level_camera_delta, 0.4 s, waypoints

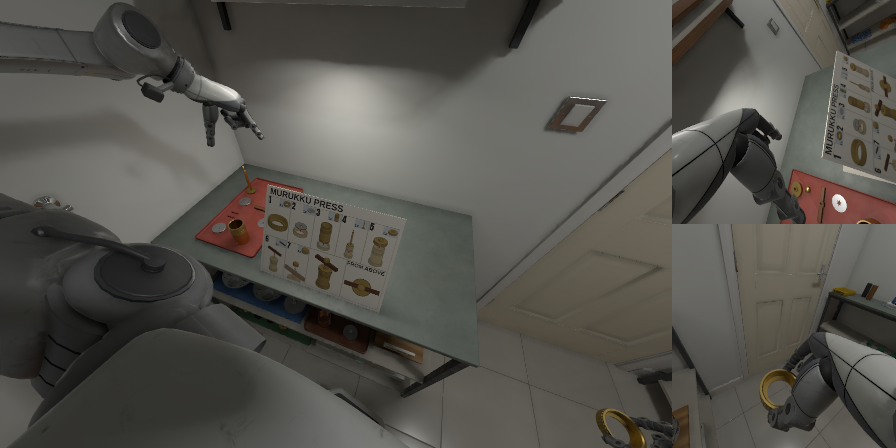R 565 594 2, -14 89 43, 95 0 31, 38, tips 13 14 134, 17 87 136, 7 48 68, -11 46 60. L -252 270 546, -8 98 17, -91 0 -41, 73, tips 9 10 133, 17 -111 135, 7 -47 80, -11 -43 71. Base. Head 32 47. Camera 684, 0 73 68, 100 0 0

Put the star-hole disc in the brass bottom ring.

R501500499500501500484t503528495i502473495m500500500r500500500 L500499499500501499501t500500500i500498500m500500500r500500500 B516547438
